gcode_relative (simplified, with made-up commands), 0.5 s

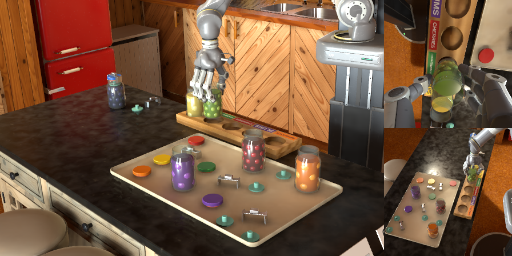R 344 -411 139, 0 1 -100, 99 -12 0, 67, tips 0 -47 175, 30 30 177, 0 43 178, -30 33 177. Base. Camera 1980 683 816, -75 -55 -38, -57 82 -5

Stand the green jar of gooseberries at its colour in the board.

G91 G1 X-0.4 Y1.2 Z-19.6 A0.0 B0.0 C0.0 S51.8
